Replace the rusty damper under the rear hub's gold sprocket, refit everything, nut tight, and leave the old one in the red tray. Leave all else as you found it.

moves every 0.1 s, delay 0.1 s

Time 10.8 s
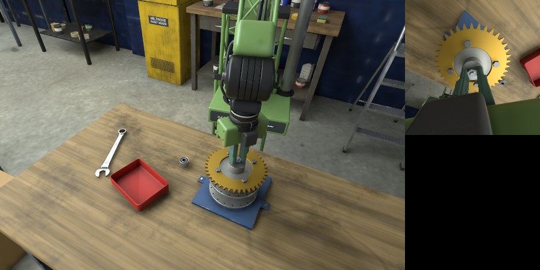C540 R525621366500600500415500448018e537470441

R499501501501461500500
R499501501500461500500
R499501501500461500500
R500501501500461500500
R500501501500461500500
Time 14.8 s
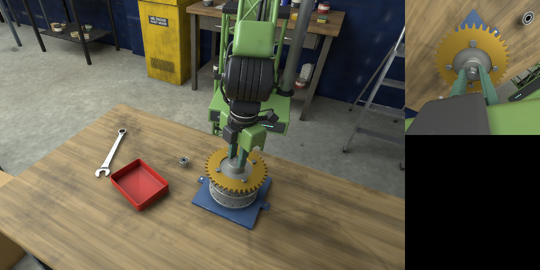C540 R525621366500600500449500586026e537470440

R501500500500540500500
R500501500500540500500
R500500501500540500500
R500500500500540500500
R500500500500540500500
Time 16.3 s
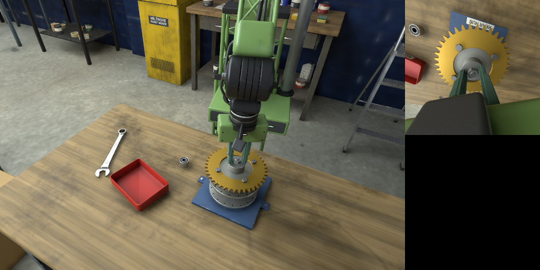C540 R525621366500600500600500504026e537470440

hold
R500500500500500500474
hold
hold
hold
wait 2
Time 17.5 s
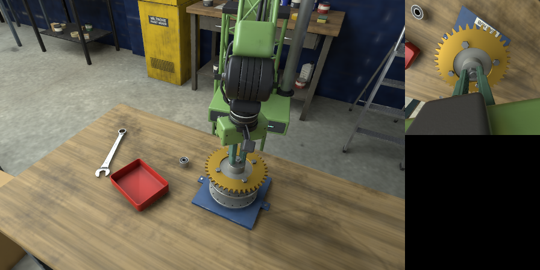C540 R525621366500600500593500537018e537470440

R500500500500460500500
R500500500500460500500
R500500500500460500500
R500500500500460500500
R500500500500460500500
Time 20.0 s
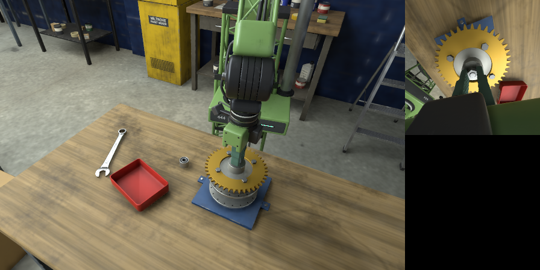C540 R525621366500600500456500410018e537470440

R499501501500460501500
R499501501500460501500
R499501501500460500500
R499501500500461500500
R499501500500472500500
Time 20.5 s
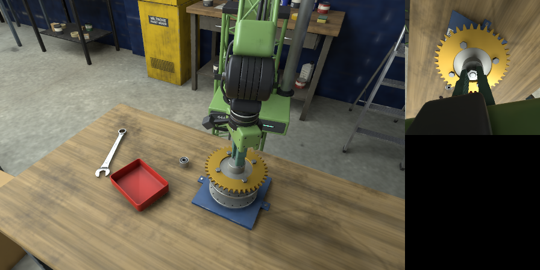C540 R525621366500600499531499405018e537470441

hold
R499501500500498501500
hold
hold
R499501500500501500510
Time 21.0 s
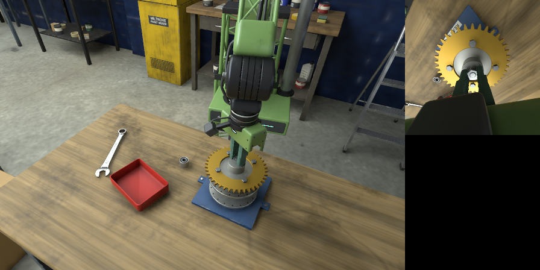C540 R525621366500600500554500416018e537470441

R499501500500501500508
hold
hold
hold
R500500500500512500500
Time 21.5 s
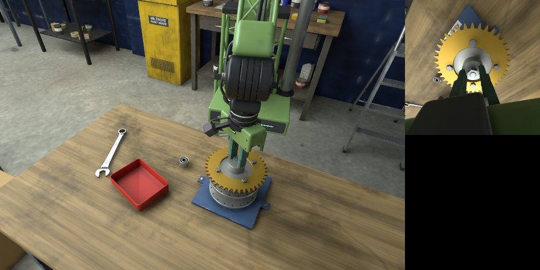C540 R525621366500600500553500415026e537470440

R500500500500529500500
R500500500500538500500
R500500500500540500500
R500500500500540500500
R500500500500540500500
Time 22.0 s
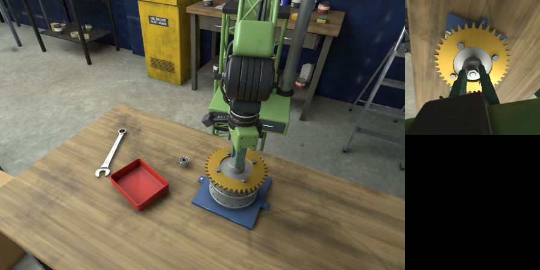C540 R525621366500600500504500400026e537470441

R500500500500540500500
R500500500500540500500
R500500500500540500500
R500500500500540500500
R500500500500540500500
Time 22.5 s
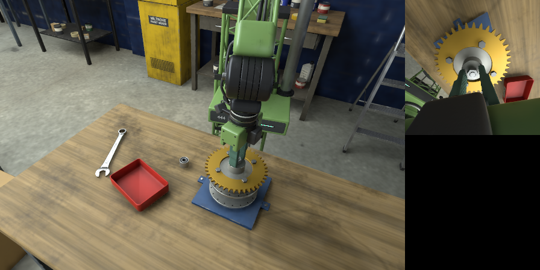C540 R525621366500600500433500426026e537470441

R500500500500540500500
R500500500500540500500
R500500500500540500500
R500500500500540500500
R500500500500540500500
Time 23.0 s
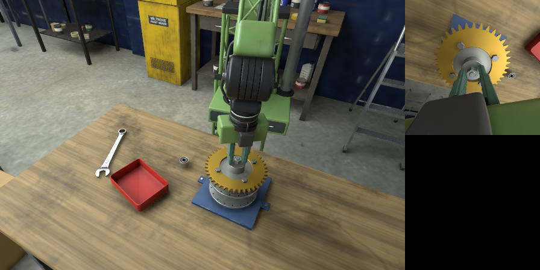C540 R525621366500600500400500494026e537470440

R500500500500540500500
R500500500500540500500
R500500500500540500500
R500500500500540500500
R500500500500540500500
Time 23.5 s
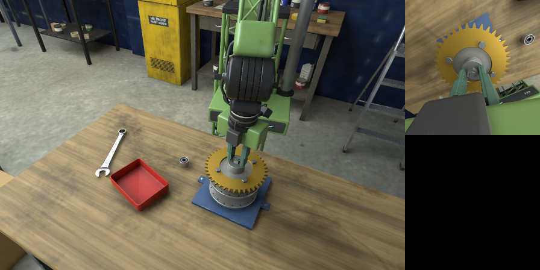C540 R525621366500600500425500566026e537470440

R500500500500540500500
R500500500500540500500
R500500500500540500500
R500500500500540500500
R500500500500540500500
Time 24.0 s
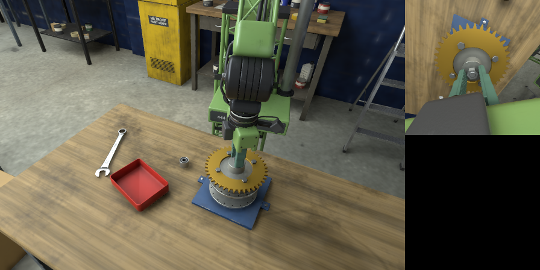C540 R525621366500600501492499600026e537470440

R500500500500540500500
R500500500500539500500
R500500500500539500500
R500500500500540500500
R500500500500540501500
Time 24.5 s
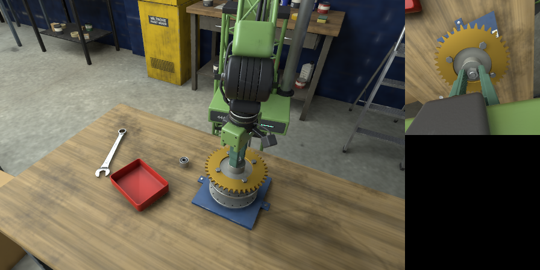C540 R525621366500600500563499577026e537470440

R500500500500540501500
R500500500500540500500
R500500500500538500500
R500500500500525500500
hold
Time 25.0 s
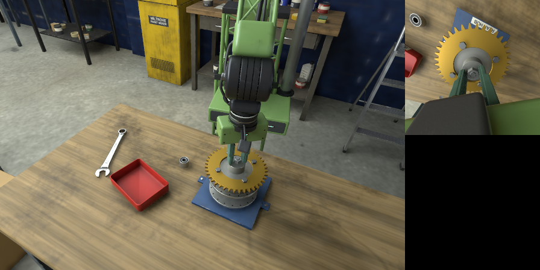C540 R525621366500600500599500512026e537470440

hold
hold
R500500500500500500474
hold
hold
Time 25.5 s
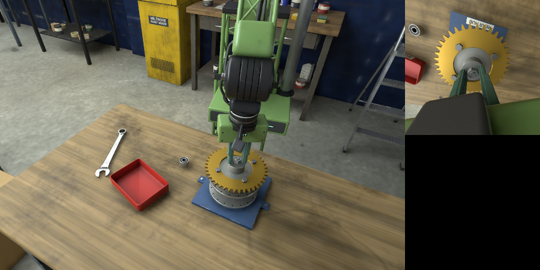C540 R525621366500600500600500504022e537470440

hold
hold
hold
R500500500500492500500
R500500500500476500500
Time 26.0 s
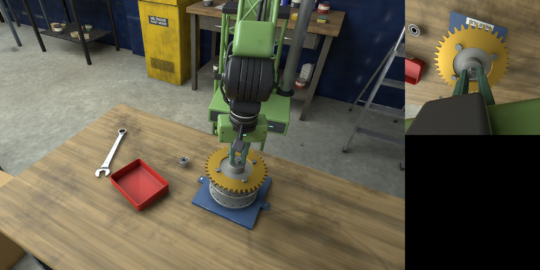C540 R525621366500600500600500509018e537470440

R500500500500464500500
R500500500500460500500
R500500500500460500500
R500500500500460500500
R500500500500460500500
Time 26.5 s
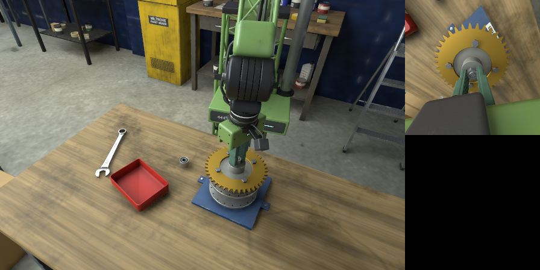C540 R525621366500600500573500568018e537470440

R500500500500460500500
R500500500500460499500
R500500500500460499500
R500501500500460500500
R500501501500460500500
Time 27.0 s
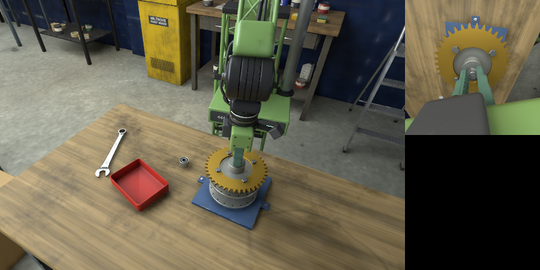C540 R525621366500600500497500600018e537470440

R500501501500460500500
R500501501500460500500
R500501501500460500500
R500501501500460500500
R500501501500460500500
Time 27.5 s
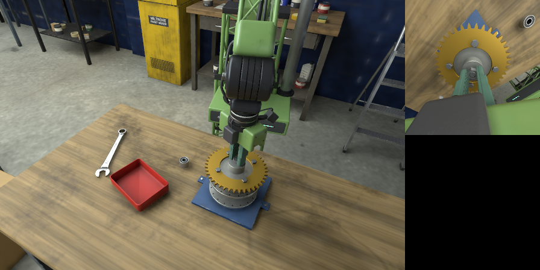C540 R525621366500600500433500574018e537470440

R500501501500460500500
R500501501500460500500
R500501501500460500500
R500501501501460500500
R500501501501461500500
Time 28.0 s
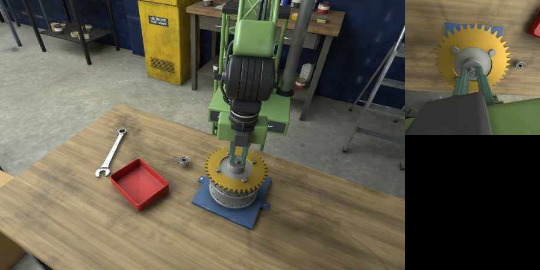C540 R525621366500600500400500499018e537470440

R500501501500461500500
R500501501500460500500
R500501501500460500500
R500501501500460500500
R499501501501460500500
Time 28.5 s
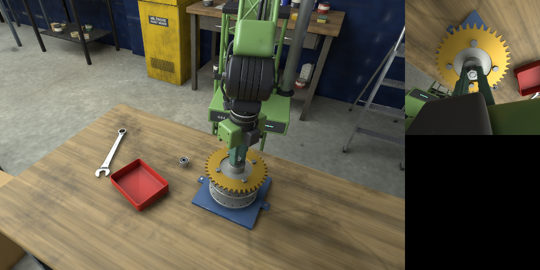C540 R525621366500600500424500435018e537470441

R499501501501460500500
R500501501500460500500
R500501501500460500500
R499501501500460500500
R499501501500460500500
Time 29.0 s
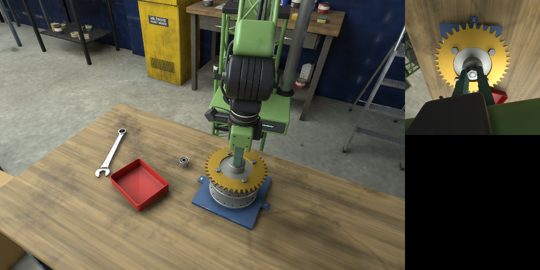C540 R525621366500600500491500400018e537470441

R499501501500460500500
R500501500500460500500
R499502500500471500500
R499502500500487500500
hold
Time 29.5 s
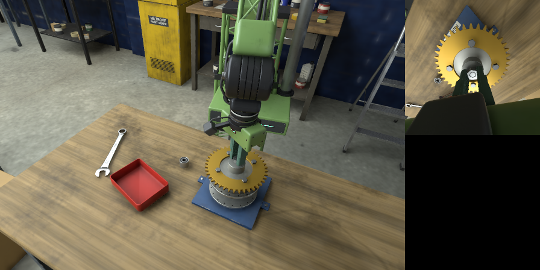C540 R525621366500600500553499415018e537470441

hold
R499502500500501500510
R499502500500501500508
hold
R500500500
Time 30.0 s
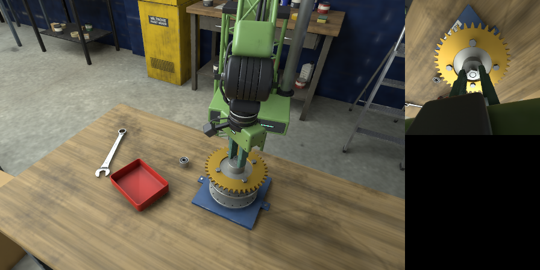C540 R525621366500600500554499416026e537470440

R500499501500504500500
R500500500500519500500
R500500500500534500500
R500500500500539500500
R500500500500540500500
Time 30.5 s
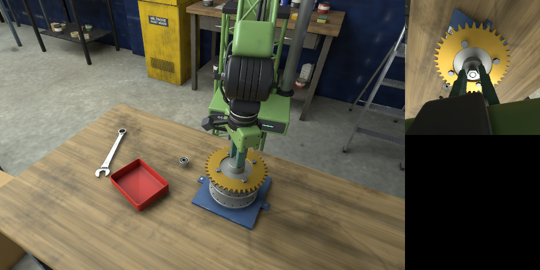C540 R525621366500600500521500402026e537470441

R500500500501540500500
R500500500501540500500
R500500500500540500500
R500500500500540500500
R500500500500540500500
